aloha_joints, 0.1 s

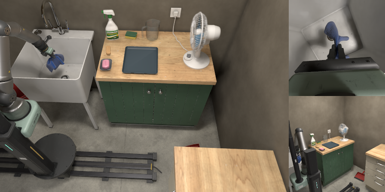R joints 14 27 11 117 -28 20 -141, 552 -62 898, 30 -10 -95, -32 -95 0, 8. Torso joints 506. Base. Camera -649 -877 2068, 59 5 -80, 7 -100 0
[0.253, 0.471, 0.197, 2.047, -0.489, 0.353, -2.467, 0.08, 0.506, 0.000, 0.000, 0.000]

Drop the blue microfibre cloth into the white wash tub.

[0.255, 0.471, 0.199, 2.047, -0.489, 0.352, -2.471, 0.05, 0.506, 0.000, 0.000, 0.000]
